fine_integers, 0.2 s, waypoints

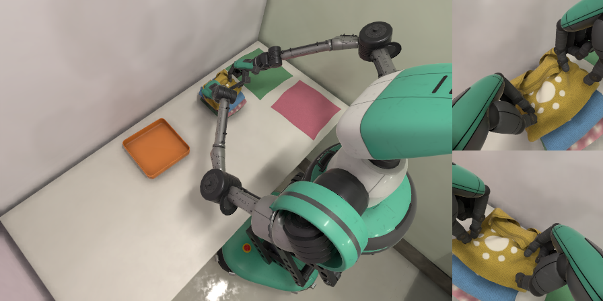R 597 -205 109, 5 23 -97, 99 13 8, 17, tips 14 24 124, 16 69 126, 7 44 74, -10 40 66, -21 39 60. L 593 -95 99, 1 -24 -97, -98 20 -6, 0, tips 15 -39 125, 16 -52 126, 7 -45 63, -10 -43 56, -22 -42 51. Base. Camera 129 458 992, 26 -39 -88, -71 -69 10
59729,-20467,10883,-19698,-22726,-3140,1719,1441,2436,12433,1564,6921,12571,665,4389,7419,-978,4018,6576,-2090,3867,5953,59258,-9544,9878,18757,-23174,3000,0,1501,-3869,12530,1648,-5198,12577,660,-4500,6294,-1046,-4265,5572,-2187,-4169,5094,0,0,0

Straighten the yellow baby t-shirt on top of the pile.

59692,-20426,10809,-19699,-22725,-3139,1689,1549,2438,12487,1537,6861,12573,664,4395,7391,-982,4026,6585,-2101,3912,5905,59257,-9543,9875,18754,-23176,2999,0,1894,-7293,10856,2344,-1907,10770,661,-4509,6295,-1067,-4290,5525,-2116,-4089,5160,0,1,-1
